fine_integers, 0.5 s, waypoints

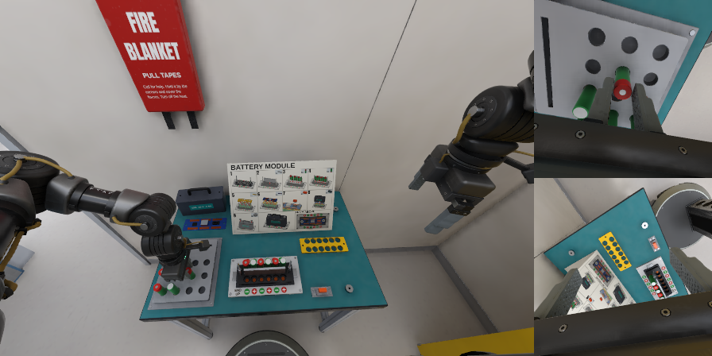R 374 -355 375, 0 0 -100, -96 28 0, 110. L 365 251 55, 0 0 -100, -100 -2 0, 25. Base. Head -2 45. Camera 132 -3 708, 71 -2 -70, -3 -100 0
37354,-35464,37501,-18899,25069,62,11000,36543,25134,5546,22410,-22000,-27,2462,0,0,0,-304,7812

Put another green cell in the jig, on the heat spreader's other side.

37366,-35419,37510,-18902,25071,59,11000,36556,25141,6685,22410,-21998,-12,963,4,0,5,-305,7815
